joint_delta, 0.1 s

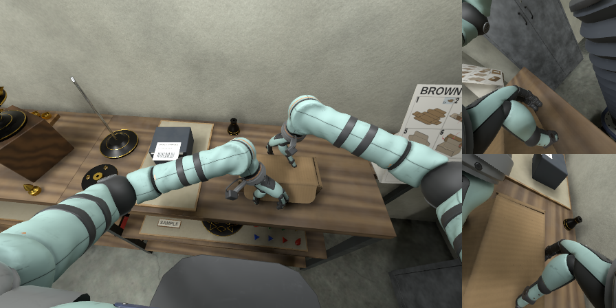R joints 59 39 -58 93 91 -94 36, 471 -111 59, -21 -34 -92, 58 72 -40, 74, tips 11 -5 105, 17 81 107, 3 82 106. L joints 45 20 -56 98 88 -80 -2, 335 -72 28, -8 -1 -100, 9 100 -1, 50, tips 14 -8 104, 17 -70 105, 4 -71 106. Torso joints 306. Base. Head 6 50. Camera 101 8 576, 59 7 -81, 10 -99 -1

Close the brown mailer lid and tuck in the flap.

R497499501498498504495485t501509501i501495501m500498500 L501497501484500503490499t498500501i500500500m499500500 B500500500
